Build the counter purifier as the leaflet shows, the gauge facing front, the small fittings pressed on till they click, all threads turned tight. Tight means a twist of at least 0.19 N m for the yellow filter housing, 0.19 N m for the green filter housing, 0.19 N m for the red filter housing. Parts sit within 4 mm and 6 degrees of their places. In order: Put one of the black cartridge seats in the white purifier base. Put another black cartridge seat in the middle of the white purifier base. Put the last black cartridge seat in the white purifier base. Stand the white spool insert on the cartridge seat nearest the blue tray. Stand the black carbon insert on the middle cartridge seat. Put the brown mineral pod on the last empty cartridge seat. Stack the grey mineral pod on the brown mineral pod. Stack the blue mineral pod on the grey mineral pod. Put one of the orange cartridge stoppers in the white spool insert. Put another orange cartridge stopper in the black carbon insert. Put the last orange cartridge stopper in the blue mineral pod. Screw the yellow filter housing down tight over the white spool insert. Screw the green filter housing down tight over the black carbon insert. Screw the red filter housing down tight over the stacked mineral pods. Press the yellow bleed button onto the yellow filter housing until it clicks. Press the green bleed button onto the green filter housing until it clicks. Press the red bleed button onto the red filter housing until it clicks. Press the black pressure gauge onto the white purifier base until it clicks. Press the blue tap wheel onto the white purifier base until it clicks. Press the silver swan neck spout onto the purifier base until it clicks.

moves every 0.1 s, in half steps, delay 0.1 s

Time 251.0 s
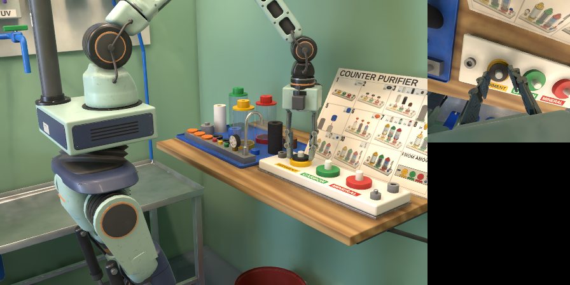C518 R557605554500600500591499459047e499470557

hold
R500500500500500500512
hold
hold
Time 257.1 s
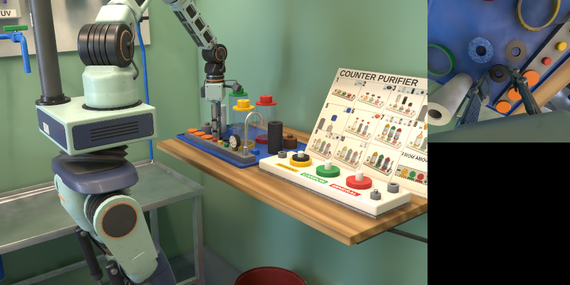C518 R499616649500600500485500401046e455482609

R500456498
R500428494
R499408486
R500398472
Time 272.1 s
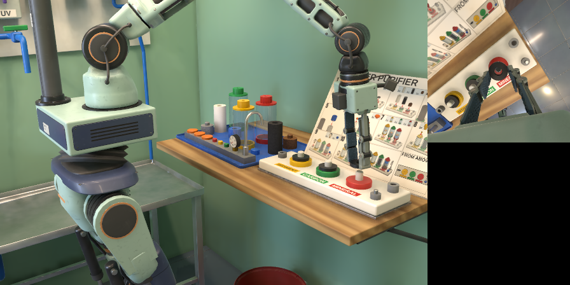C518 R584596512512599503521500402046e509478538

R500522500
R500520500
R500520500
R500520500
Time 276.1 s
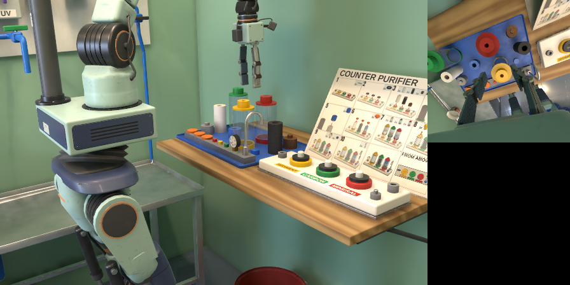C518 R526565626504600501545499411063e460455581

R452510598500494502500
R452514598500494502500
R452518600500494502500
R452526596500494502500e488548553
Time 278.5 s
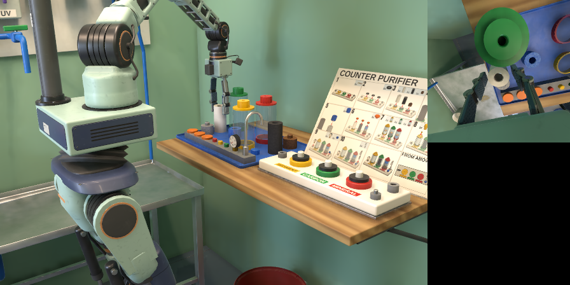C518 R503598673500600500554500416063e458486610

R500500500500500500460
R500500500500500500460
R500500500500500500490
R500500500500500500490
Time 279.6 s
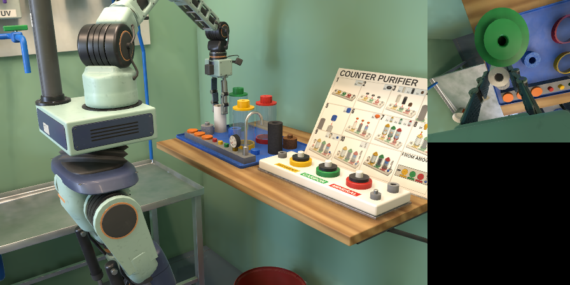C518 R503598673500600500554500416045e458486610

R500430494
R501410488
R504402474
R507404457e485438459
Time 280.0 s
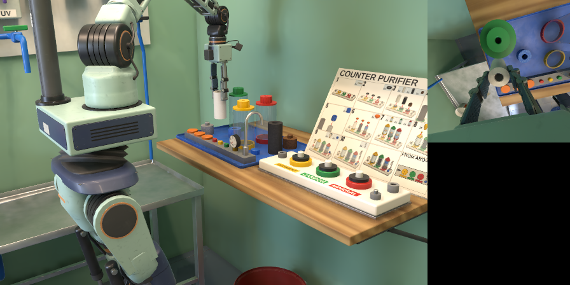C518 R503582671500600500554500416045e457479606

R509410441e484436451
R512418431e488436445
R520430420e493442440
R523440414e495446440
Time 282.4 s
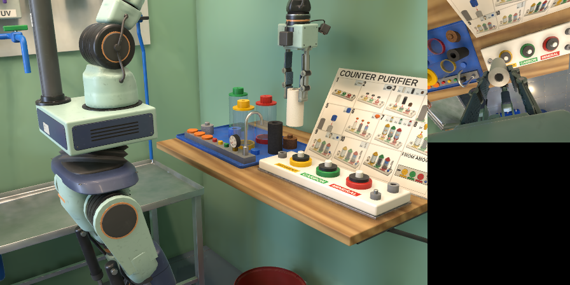C518 R555566559499600501555501416045e477453560

R514560471
R505540488
R500520496
hold
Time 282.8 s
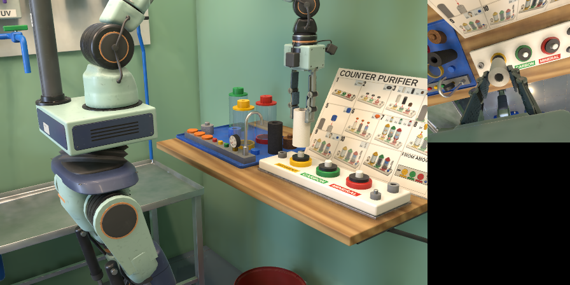C518 R557578553500600500555500416045e485458559

hold
hold
R502510502e505508510
R502522504
R502528502
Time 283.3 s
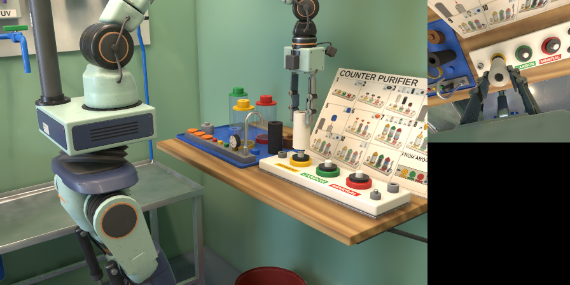C518 R557580553500600500554500416045e486459560

R500524500
R500520500
R500516500
R500510500
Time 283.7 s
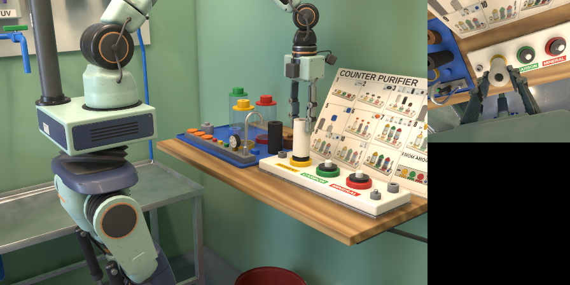C518 R558585554500600500555500416045e488461561

hold
hold
R500502500500498500512
hold
hold
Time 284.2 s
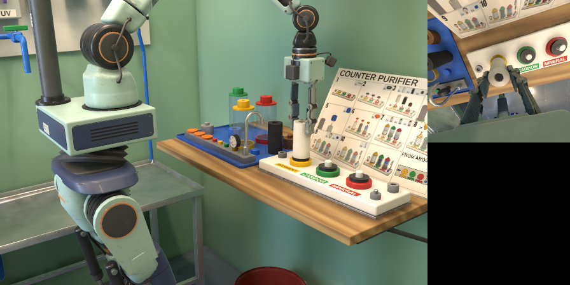C518 R558585554500600500555500416047e489462561

hold
R498492500
R500478500
R498458506
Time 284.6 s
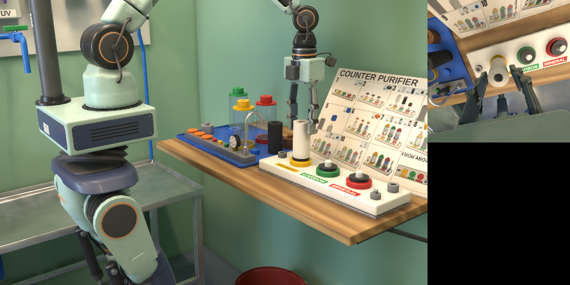C518 R557585554500600500555500417058e489462561

R497438514
R493434535
R487444561
R482462582500500500505
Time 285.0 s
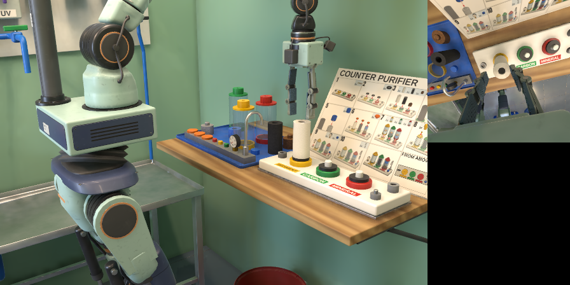C518 R557574557500600500555500417058e483457561

R479484592
R478500596
R478514596
R480524596e492518547
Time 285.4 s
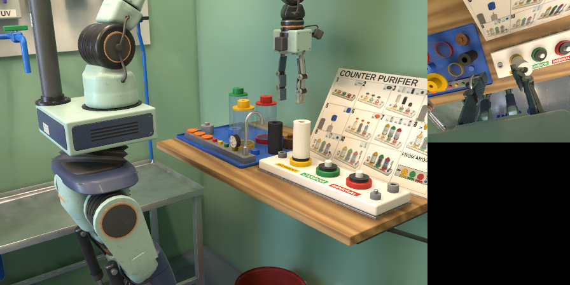C518 R552569576500600500555500417063e477455566

R479532594
R481540584
R482546574
R488546551
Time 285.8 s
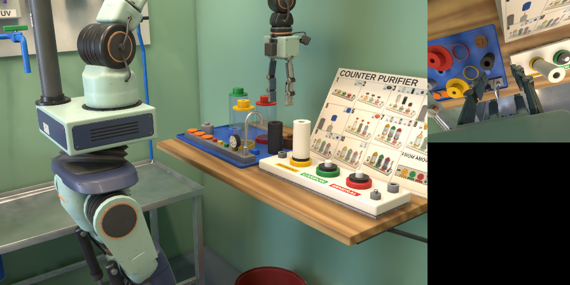C518 R548575596500600500555500417063e476460576

R494536529
R497522510
R498508504
hold
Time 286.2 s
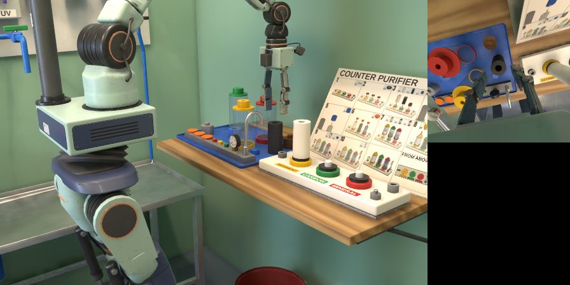C518 R546583603500600500555500417063e477464581

R500500500
hold
R500510498
R500528498
R500546498
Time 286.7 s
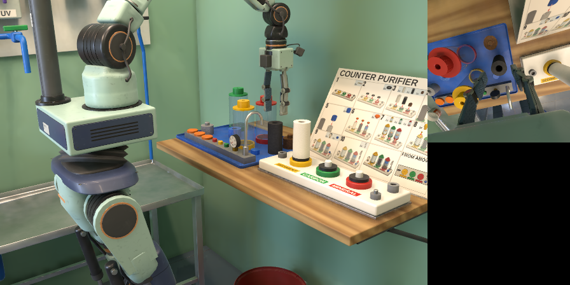C518 R546584603500600501555500417063e477464581

R502560500
R500558498
R500544500
R500522500
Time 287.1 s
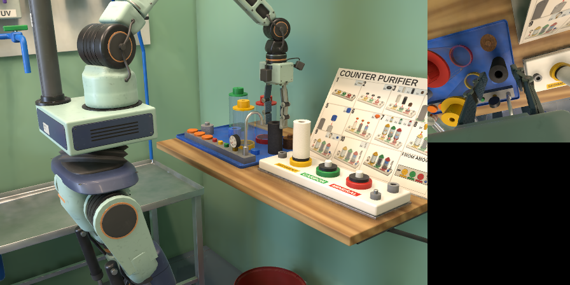C518 R546596603500600500555500417063e482470584

hold
R500502500
hold
R500500500500500500460
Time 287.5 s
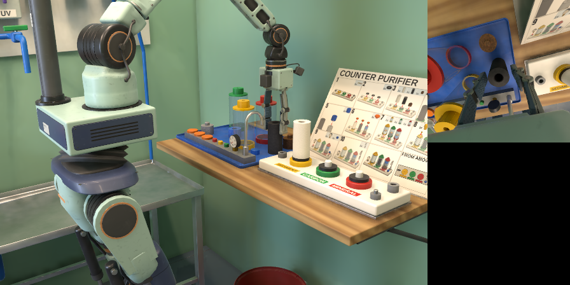C518 R546599603500600500555500417063e483471584

R500500498500500500460
R500500498500500500460
R500500500500500500460
R500500500500500500490
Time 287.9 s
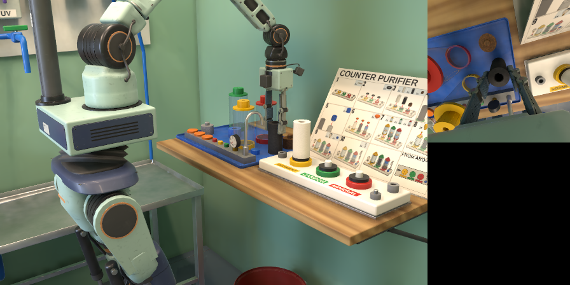C518 R546599603500600501555500417046e483471584

R500500500500500500490
R500500500500500500490
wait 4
R502484498
R505466490
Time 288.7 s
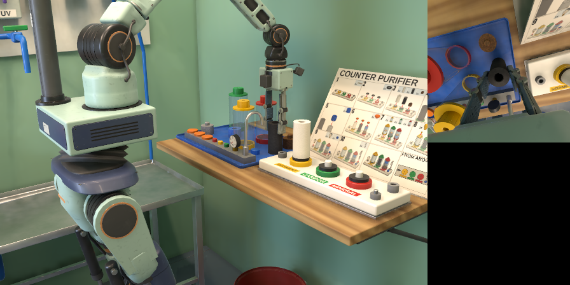C518 R546599603500600500555500417046e483471584

R514448471
R526440450
R541442437e507482467
R553448430
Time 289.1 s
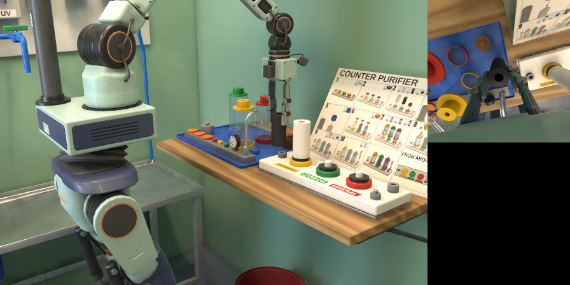C518 R549589597500600501555500417046e482466579

R559458431
R564462429
R566466426
R564470427
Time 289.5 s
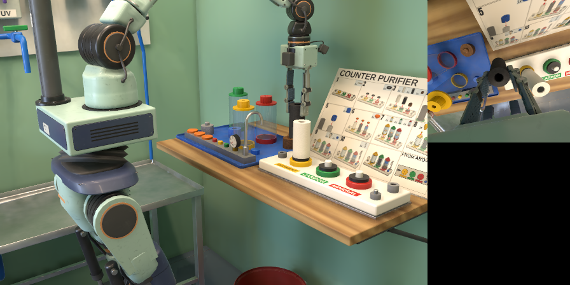C518 R561579582500600501555501417046e487465572

R560474423
R554478417
R541482410500502500500
R526486402e521504464
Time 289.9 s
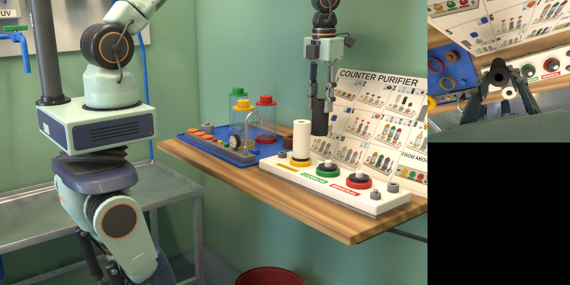C518 R574573565500600501555501417046e494468563

R504492399
R486498403
R473510412
R468522426498500500500
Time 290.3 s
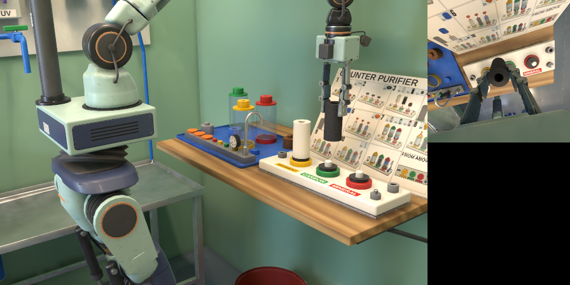C518 R576572544500600501555501416046e497467555

R476530454
R488528479
R496518496
hold
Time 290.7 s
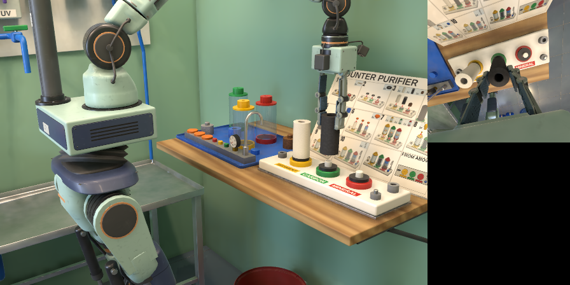C518 R572577533500600500555500416046e497466551

hold
R500498500
R500500500
R500510500
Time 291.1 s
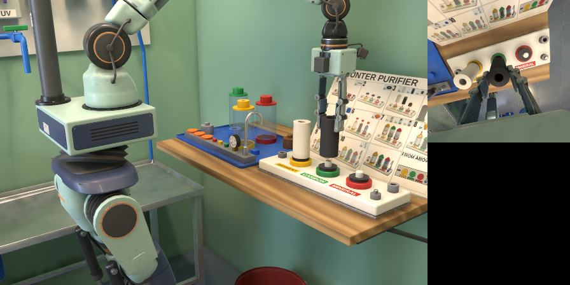C518 R571578533500600500555500416046e497466551

R498522500
R500526500
R500522500
R500520500
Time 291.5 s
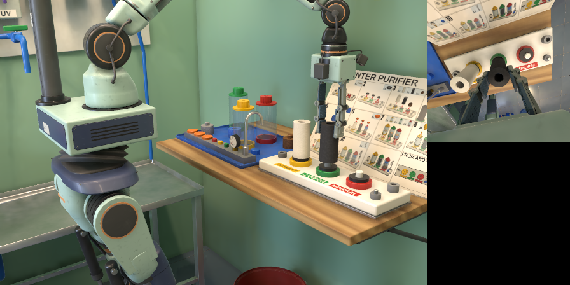C518 R571583533500600500555500416046e499467551

R500518498
R500510498
R500502500
hold
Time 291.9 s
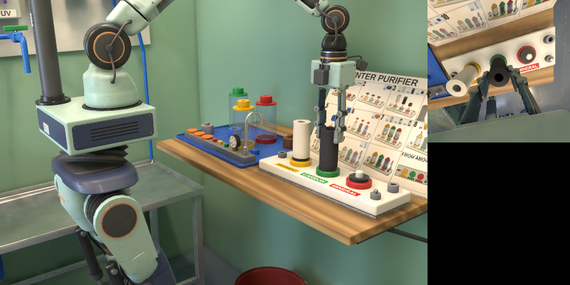C518 R571585533500600500555500416046e500469551

hold
R500500500500500500512
hold
hold
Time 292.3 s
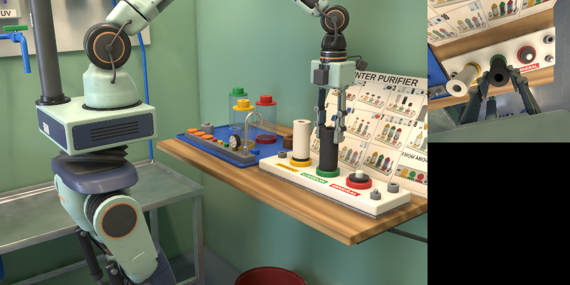C518 R571586533500600500554500416050e500469551

hold
R500492500
R500478500
R500456506
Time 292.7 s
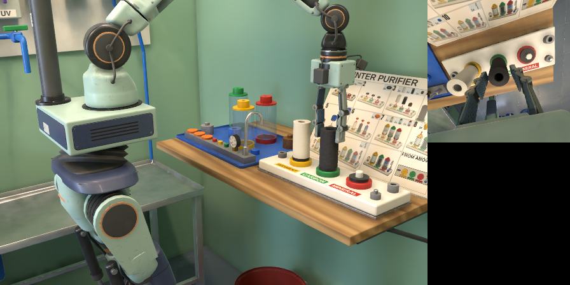C518 R571584533500600500554500416058e500468551

R497434516
R495428537
R491438565
R489458587500500502505
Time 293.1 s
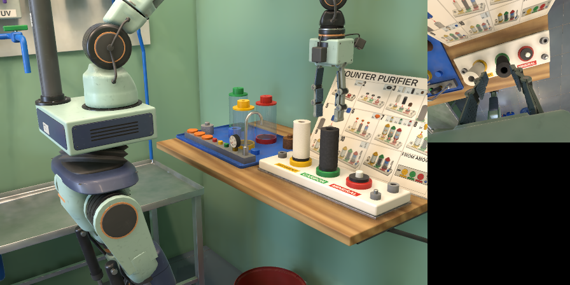C518 R570571538500600500554500416058e494463552

R488480597e475494544
R486496601
R486508603500500500500
R486518601
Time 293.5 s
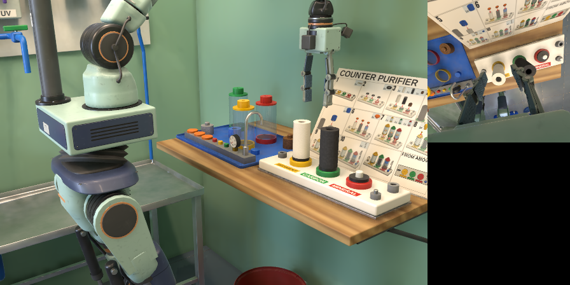C518 R568567560500600500554500416063e489461561

R486524599
R486530599
R486534599
R488540597
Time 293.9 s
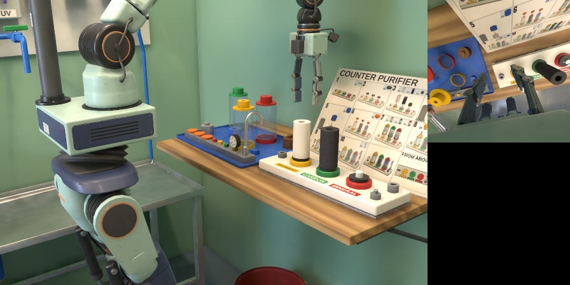C518 R564572582500600500554500416063e487464569

R487544591
R487548589
R489552585
R490560579e504546546
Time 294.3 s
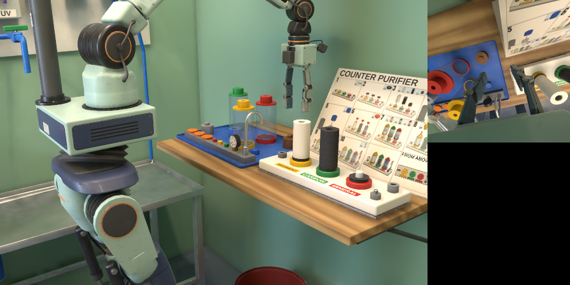C518 R562582602499600500554500416063e488471579

R490566571
R492558551
R496544526
R499528510
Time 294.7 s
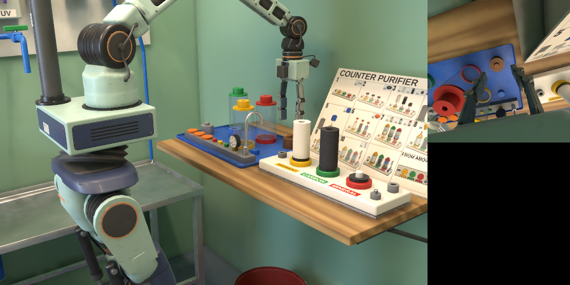C518 R560595615499600500554500416063e489481588

hold
hold
hold
hold
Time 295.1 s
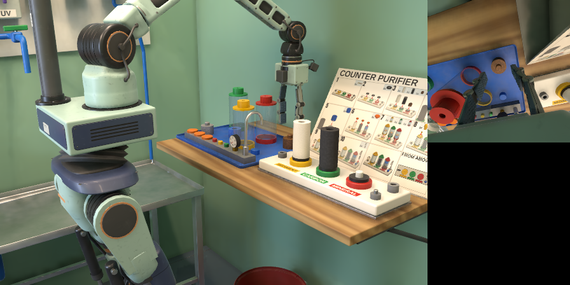C518 R560597615499600500554500416063e490483589

R500518500
R500538500
R500556500
R500562500
